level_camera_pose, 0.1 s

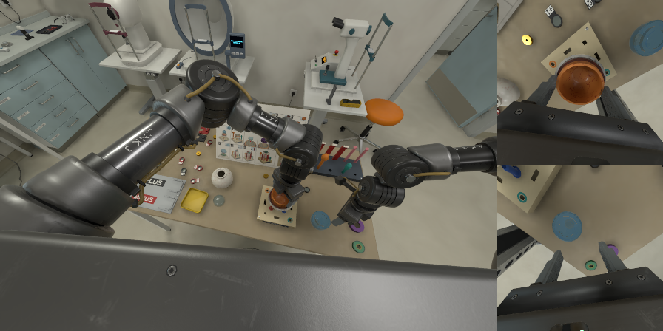R 333 599 176, 0 100 0, 72 0 70, 68. L 129 589 251, 0 100 0, 49 0 -87, 82. Base. Camera 1581, 0 84 55, 100 0 0
R583650294500600500572500570068 L532647313500600500549500413082 B500500500

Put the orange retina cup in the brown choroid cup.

L532649313500600500549500413078
